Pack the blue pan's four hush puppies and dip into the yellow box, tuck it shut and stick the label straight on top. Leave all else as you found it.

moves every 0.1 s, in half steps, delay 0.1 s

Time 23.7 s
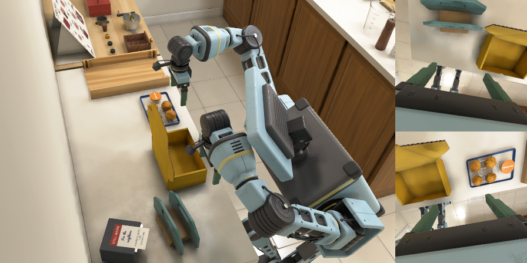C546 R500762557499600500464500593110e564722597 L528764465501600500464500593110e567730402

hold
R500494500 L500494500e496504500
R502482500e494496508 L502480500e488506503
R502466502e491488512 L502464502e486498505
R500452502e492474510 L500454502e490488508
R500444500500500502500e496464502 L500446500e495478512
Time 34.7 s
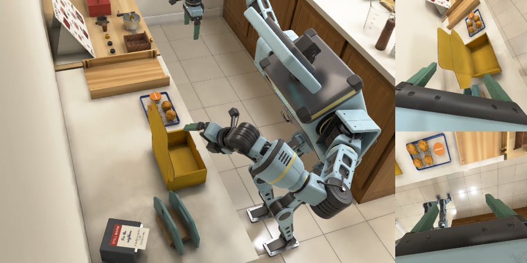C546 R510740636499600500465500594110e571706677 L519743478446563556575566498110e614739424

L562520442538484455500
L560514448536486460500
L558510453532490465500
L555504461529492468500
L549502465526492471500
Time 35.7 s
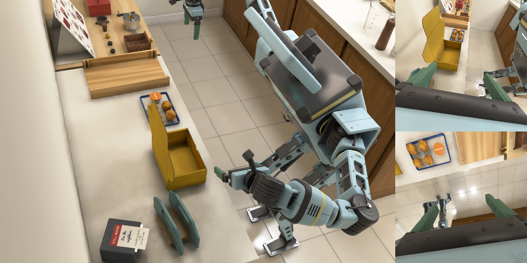C546 R510740636499600500465500594110e571706677 L547747456468552579594506534110e635748417

L514498490507498494500
L508500496503500497500
hold
L500500500
hold
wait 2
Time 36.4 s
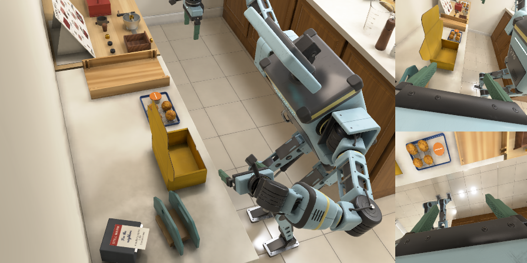C546 R510740636499600500465500594110e571706677 L549747455469550581594500535110e637749417

R499502504
R498504510499504502500
R497506518497506501500
R498508527496508500500
R497514537495512502500e514516520
R495520543495514502500
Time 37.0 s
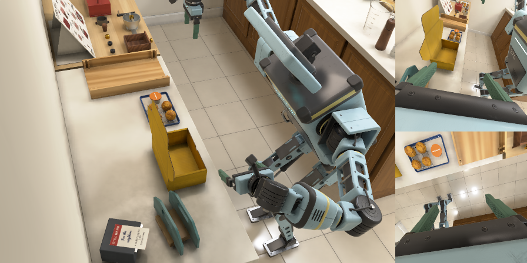C546 R509741639499600499468501595110e572708680 L549747455469550581594500535110e637749417

R495524547493516502500
R494532551491518501500e514540531
R492538550491518501500e515542529
R493546548491518501500e512550530
R492554544489518500500e508560531
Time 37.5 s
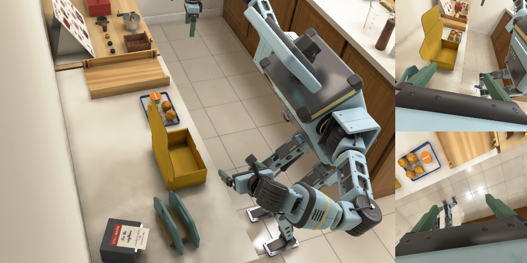C546 R508748652496600491483508598110e576717688 L549747455469550581594500535110e637749417

R488562538490516498500
R485570529490514498500
R483574517490512498500e489574517
R480576503491510496500e481574510
R476578489491506495500e471572502
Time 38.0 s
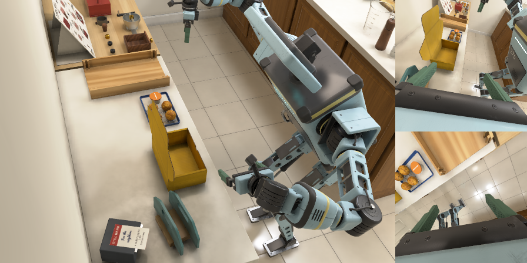C546 R504766662495598481498518598110e577735694 L549747455469550581594500535110e637749417

R473576475493504497500e467568498
R468572460494500498500
R467566447496498499500
R464562437499496497500e450552475 Le501500498
R463550428500492500500e445542469
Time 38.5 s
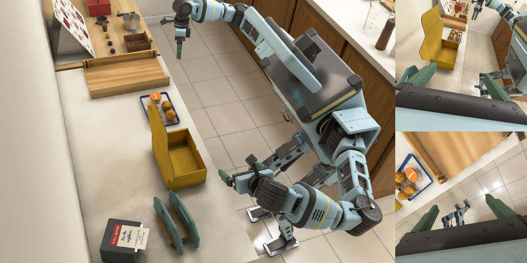C546 R497784655497597475501525597110e567753692 L549747455469550581594500535110e637749417

R463538422501490503500e443532464
R466532419505488504500e443526459
R467520417507488505500e442514455
R469514418508488507500e445506454
R469506422509488510500e452502456
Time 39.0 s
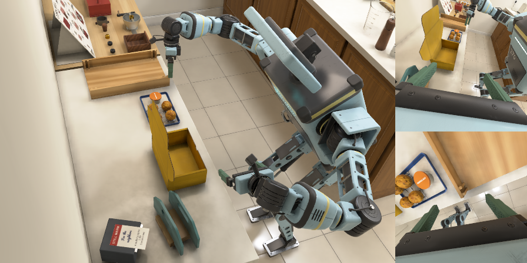C546 R487795635499597477493523597110e552762682 L549747455469550581594500535110e637749417

R472500427511488511500e456490458
R476494433511490511500e457486456
R478490438511490511500e462486458
R482490446511490511500e469486463
R483488455510492512500e475482469
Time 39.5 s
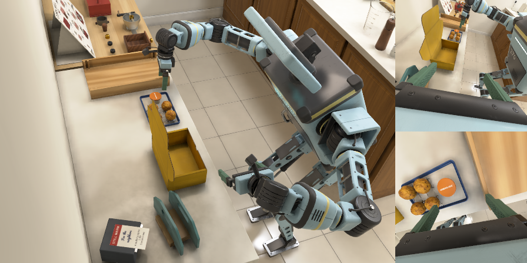C546 R479796614492599487480511597110e540760670 L549747455469550581594500535110e637749417

R486488463509494510500e480482473
R490490471508494507500e483486477
R491492478506496507500e490486486
R495494485502498505500
R496494492501498503500
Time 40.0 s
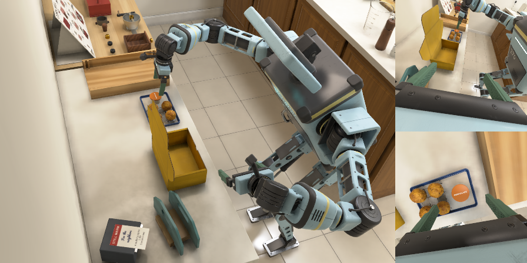C546 R476793605484599495474501597110e534755663 L549747455469550581594500535110e637749417

R499498497
hold
hold
R497528501500500500470
R492554504
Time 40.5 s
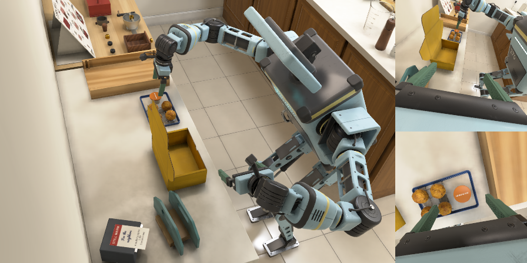C546 R475793604483598495473500596110e534755663 L549747455469550581594500535110e637749417

R490568505
R489566502
R492556499
R494542498
R496522499
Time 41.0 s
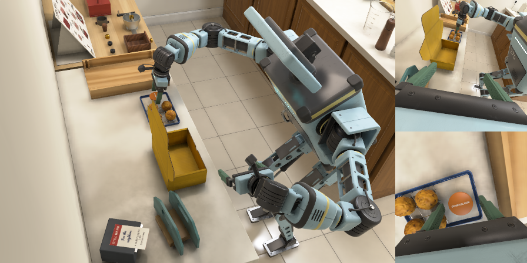C546 R473809604483599495473500596080e534761662 L549747455469550581594500535110e637749417

hold
hold
R501500498500502500469
hold
R500500500500500500500
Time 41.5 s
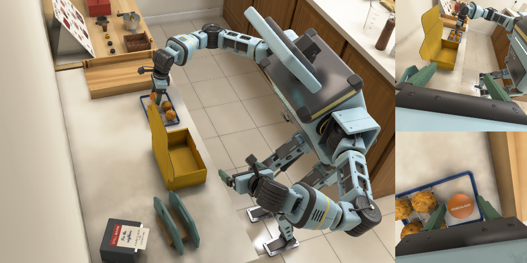C546 R472811604483598496474500597066e534762662 L549747455469550581594500535110e637749417

hold
hold
hold
R502494501500500500495
R502468501
R503438497e496470499
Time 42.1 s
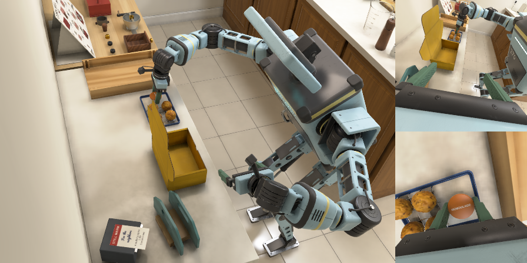C546 R473810604483599496474500596054e534762662 L549747455469550581594500535110e637749417

R510420478 L500500500
R518420453
R524444424500498500500
R529470404500496500500
R532486397500496500500
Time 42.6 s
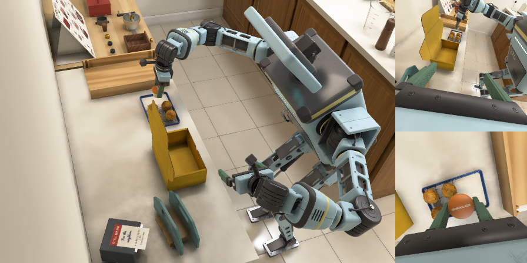C546 R476793595483598495473500596054e530755657 L549747455469550581594500535110e637749417

R531486394e471492429
R531488394500498500500e474486426
R531488394500496500500
R531488394498496499500
R533490395498496499500
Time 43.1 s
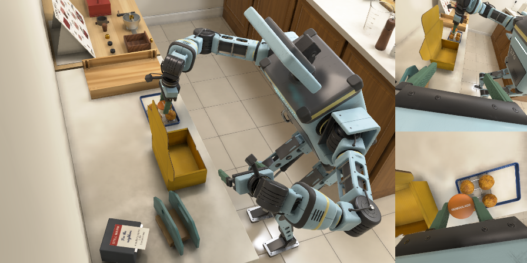C546 R485789564483598495470500595054e523753637 L549747455469550581594500535110e637749417

R533494395
R533496395500498500500e496490409
R533498395500496500500e501486406
R533500395e507492407
R534504397499498502500e512496406
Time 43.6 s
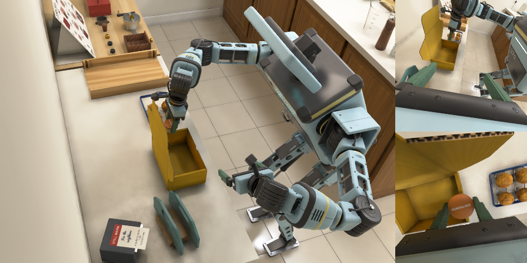C546 R493788535484599495467500594054e521751613 L549747455469550581594500535110e637749417

R532504397499498502500e519494404
R528504408500496500500e523496415
R524498426e523494432
R515500459e514496463
hold
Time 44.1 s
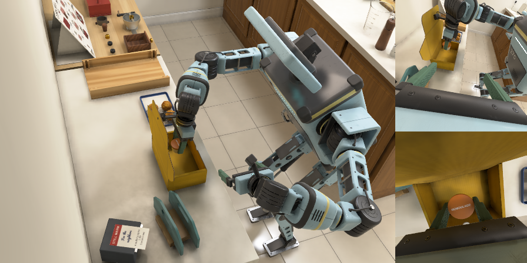C546 R500788513484599494465500594054e526750589 L549747455469550581594500535110e637749417

hold
hold
R495530502
R492562505
R493580506
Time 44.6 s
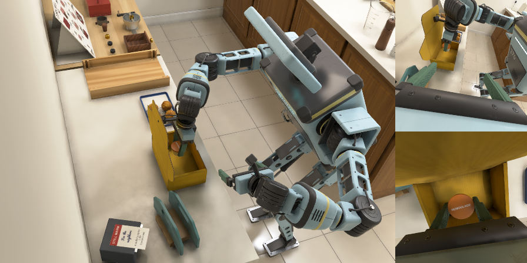C546 R500793511484599494465500594054e526751588 L549747455469550581594500535110e637749417

R497576503
R500566500
R503552499
R502532501
R500514500497500501510e498502506
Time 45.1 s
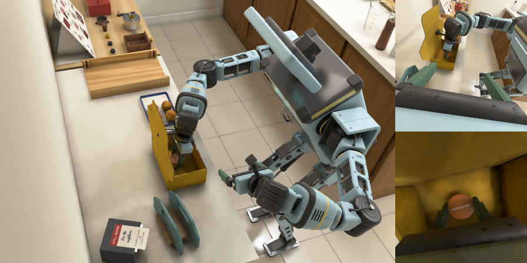C546 R500809512484599495465500594054e526761589 L549747455469550581594500535110e637749417

R500504500500500500509
hold
R500500500500500500500
R500494500
R502462501
